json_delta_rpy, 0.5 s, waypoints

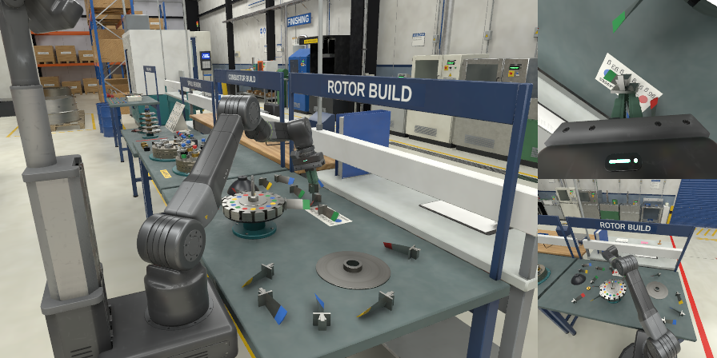R 652 393 124, 17 -19 -97, -62 74 -26, 5. Base. Camera -38 -854 593, 36 89 -29, 92 -38 -3

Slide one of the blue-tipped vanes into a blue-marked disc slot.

{"arm": {"position": {"x": -116.7, "y": -10.2, "z": 26.0}, "rotation": {"roll": 0.0, "pitch": 0.5, "yaw": -36.8}, "grip": 0.00}, "base": {"forward": 0.4, "left": 0.4, "turn_left": 0.0}}
